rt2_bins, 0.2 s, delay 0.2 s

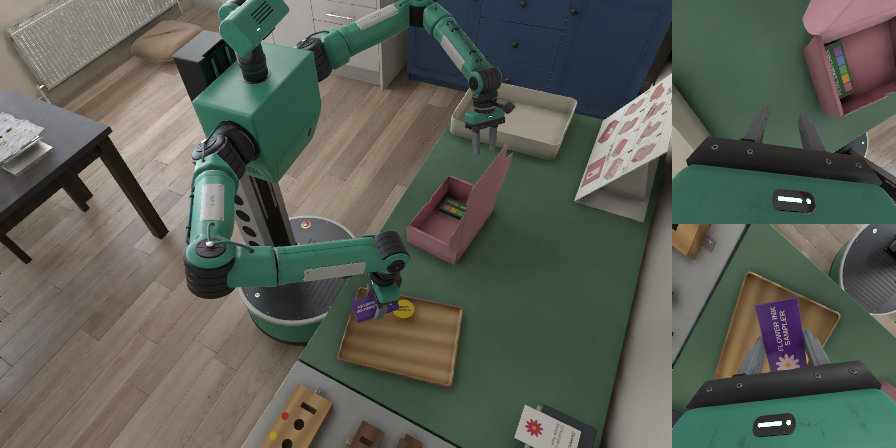R 562 -358 117, -15 -15 -98, -70 71 0, 54. L 647 279 126, 21 -30 -93, -65 -75 10, 45. Base. Camera 839 -851 1135, -37 52 -77, 88 46 -11

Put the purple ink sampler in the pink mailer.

0 128 152 129 128 129 181 138 128 128 128 128 128 128 152 128 128 128
